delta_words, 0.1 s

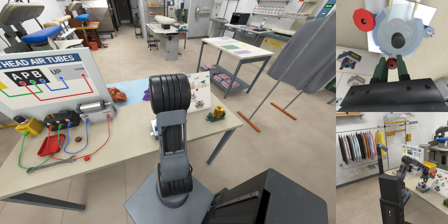R -49 543 520, 0 100 1, -78 1 -63, 24. Base. Head -48 45. Camera 665, 0 71 70, 100 0 0

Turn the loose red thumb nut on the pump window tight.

R right 1 up 1 cw 28 close 10 B500500500 E501500
